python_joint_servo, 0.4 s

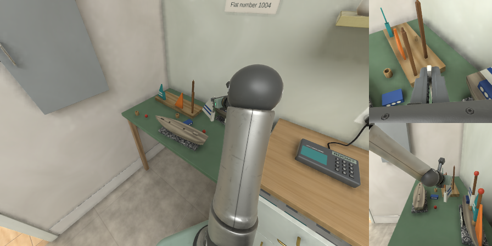R joints 25 25 -14 108 108 42 53, 633 -266 1010, 91 7 -41, 7 -100 0, 4. Torso joints 434. Head -19 41. Camera 12 123 1453, 71 -24 -66, -32 -95 0
arm.servo_j([0.430, 0.428, -0.240, 1.890, 1.877, 0.739, 0.932])
arm.gripper.move(0.004)
torso.move(0.434)
head.move(-0.325, 0.720)

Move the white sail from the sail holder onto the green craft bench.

arm.servo_j([0.429, 0.420, -0.241, 1.885, 1.863, 0.735, 0.950])
arm.gripper.move(0.000)
torso.move(0.391)
head.move(-0.326, 0.720)
